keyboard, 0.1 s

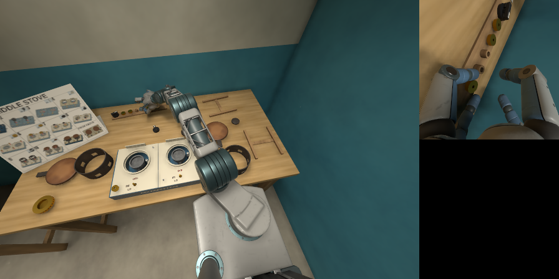R -428 650 751, -69 57 45, 5 -58 82, 61, tips 0 -40 157, 40 0 158, 0 40 157, -40 0 157. Base. Head -11 55. Camera 706, 0 82 57, 100 0 0

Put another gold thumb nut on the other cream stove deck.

> a1 f3 s1
